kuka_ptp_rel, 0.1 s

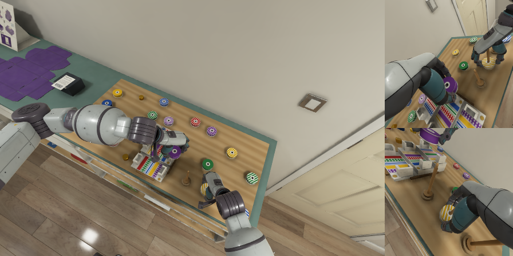R joints 38 62 -33 122 54 -58 22, 584 -258 53, -4 9 -100, 90 43 0, 53, tips 22 20 154, 30 94 155, 5 94 155. L joints 85 33 -71 119 49 -78 45, 624 -59 191, 0 0 -100, -82 58 0, 51, tips 22 -24 153, 29 -94 155, 6 -96 155. Torso joints 510. Base. Camera 280 -222 944, 55 16 -82, 42 -90 10

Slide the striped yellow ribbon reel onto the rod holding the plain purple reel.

R: PTP_REL {A1 0.06, A2 0.03, A3 0.03, A4 0.09, A5 0.04, A6 -0.09, A7 0.06}
R: GRIP(54.7)
R: SET_thumb({thumb_x -0.1, thumb_y -0.9, thumb_z 0.1})
L: GRIP(35.8)
